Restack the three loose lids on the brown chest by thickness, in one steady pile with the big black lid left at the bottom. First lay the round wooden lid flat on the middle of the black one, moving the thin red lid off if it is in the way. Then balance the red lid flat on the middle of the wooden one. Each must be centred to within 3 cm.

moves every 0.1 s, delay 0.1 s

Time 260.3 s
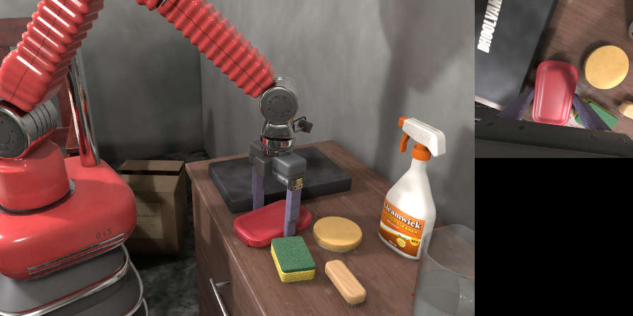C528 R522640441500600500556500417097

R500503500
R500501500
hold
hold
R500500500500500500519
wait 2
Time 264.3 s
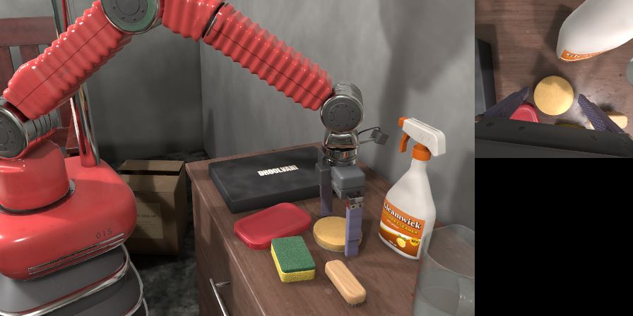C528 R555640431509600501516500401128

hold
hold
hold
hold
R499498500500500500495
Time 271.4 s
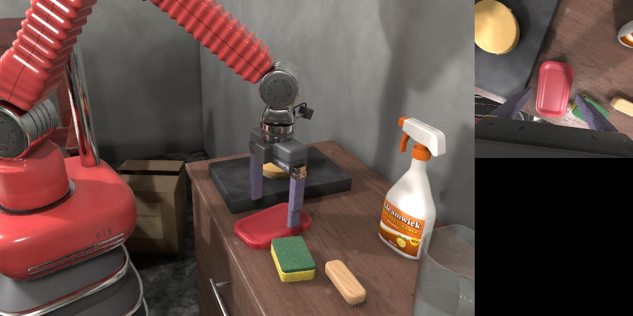C528 R522633441500600500556500417113

R500516500500500500481
R500512500
R500508500
hold
hold
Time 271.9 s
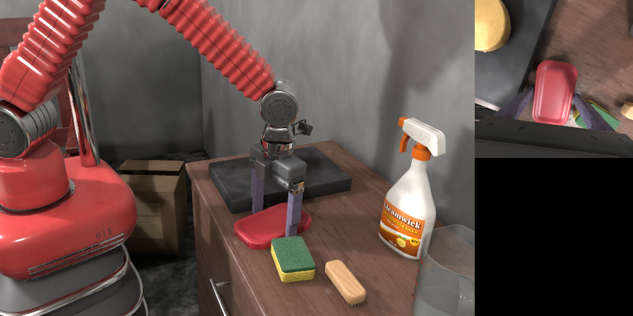C528 R522642441500600500556500417100

hold
R500488500
R500475501500500500496
R501462507
R502456515
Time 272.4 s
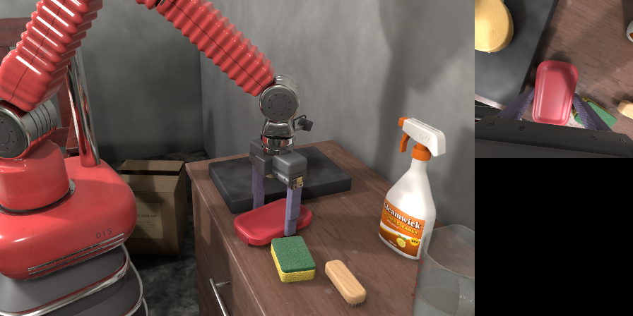C528 R522637441500600500556500417097

R504461528
R505471540
R507483549
R507492553500500500500
R507498554
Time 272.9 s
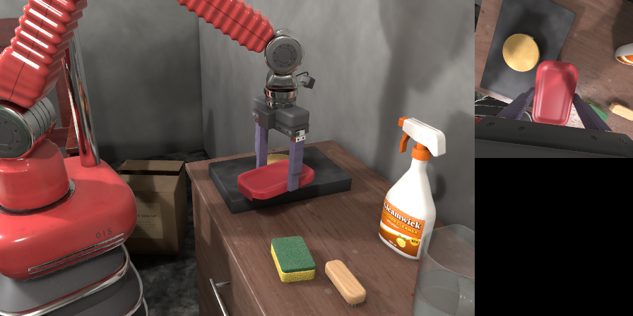C528 R524620456500600500556500417097

R508500552
R508501548
R506502543
R504504531
R502506518
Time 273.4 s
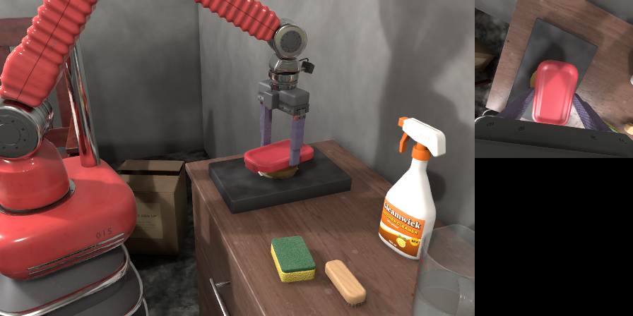C528 R528620486500600499556500417097

R501504508
hold
R500500500
hold
hold
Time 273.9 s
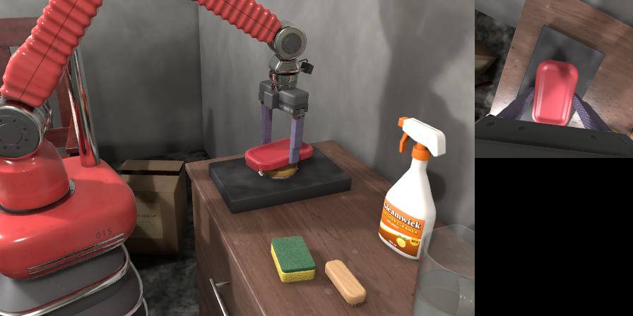C528 R529623491500600500556500417097

hold
R500503500
R499507500
R499509500
R499507500
R500505500
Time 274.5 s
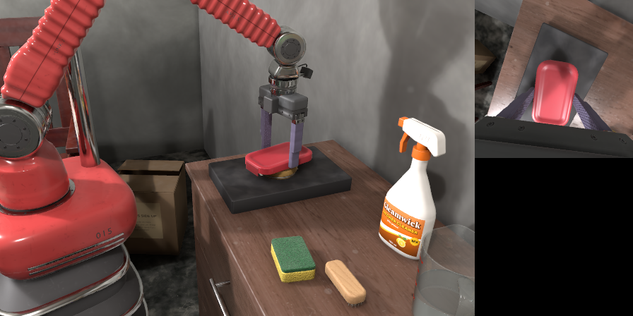C528 R529626491500600500556500417097

R500503500
hold
hold
R500501500500500500525
hold
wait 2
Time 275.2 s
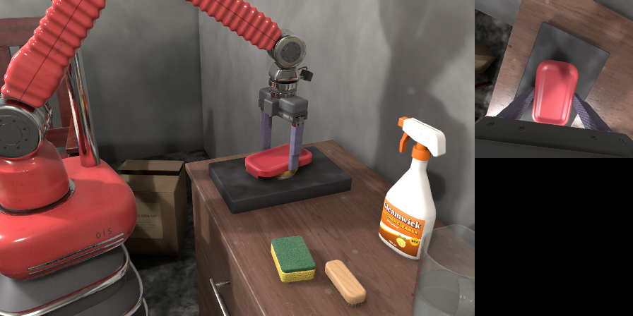C528 R529627491500600500556500417098

hold
hold
hold
hold
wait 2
R500488500
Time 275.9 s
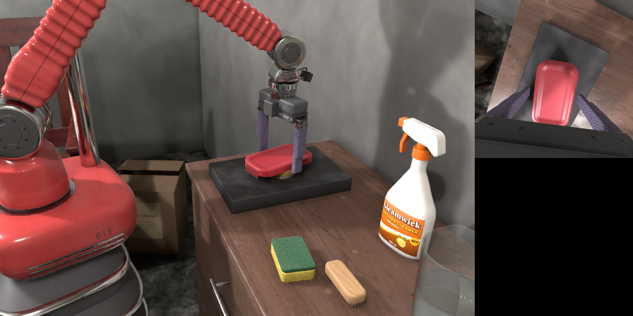C528 R529628491500600500556500417122

R499477500500500500506
R497466500
R493459499
R489459498
R485466497
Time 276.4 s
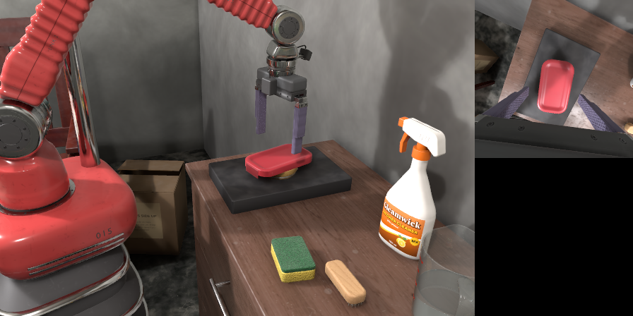C528 R527612490500600500556500417128

R486475497
R490483498
R494492499
R498497500
hold
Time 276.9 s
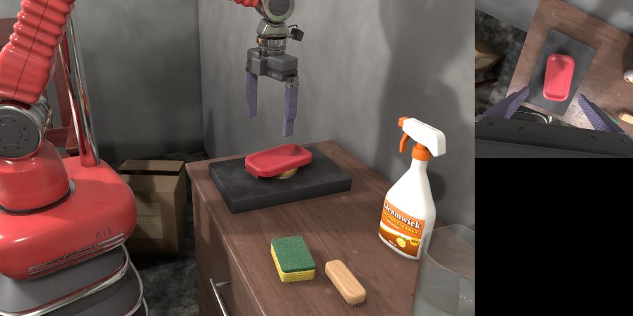C528 R521602489500600500556500417128

R500499500
hold
hold
hold
hold
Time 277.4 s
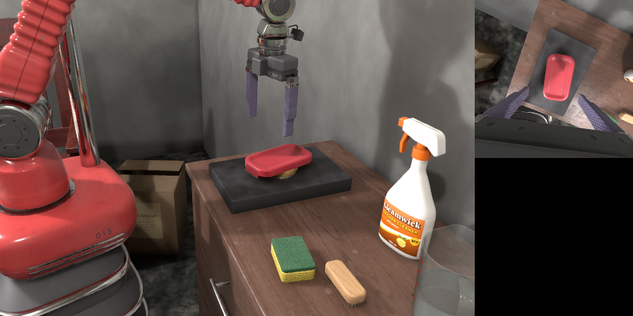C528 R521602489500600500556500417128

hold
hold
hold
hold
hold
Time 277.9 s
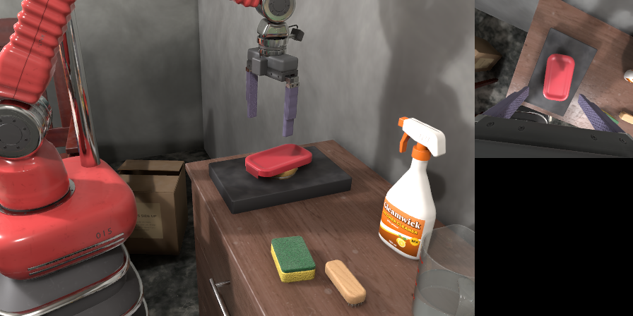C528 R521602489500600500556500417128

done
